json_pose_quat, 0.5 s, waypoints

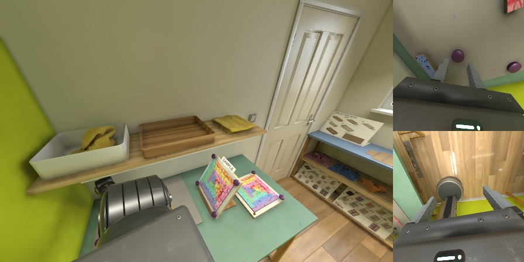R 458 -279 454, 0 0 -100, 0 -100 0, 110. L -101 753 53, 0 0 -100, -61 -79 0, 43. Base. Head 61 28. Camera 94 80 848, 43 77 -47, 87 -49 0
{"right": {"position": [0.458, -0.279, 0.454], "rotation": [0.000, 1.000, 0.000, 0.000], "gripper": 0.110}, "left": {"position": [-0.101, 0.753, 0.053], "rotation": [0.000, 0.946, -0.323, 0.001], "gripper": 0.043}, "base": [0.000, 0.000, 0.000], "head": [1.063, 0.488]}

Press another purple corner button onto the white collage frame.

{"right": {"rotation": [0.000, 1.000, 0.000, 0.001]}, "left": {"position": [-0.092, 0.751, 0.030]}, "base": [0.000, 0.000, 0.001], "head": [1.061, 0.490]}
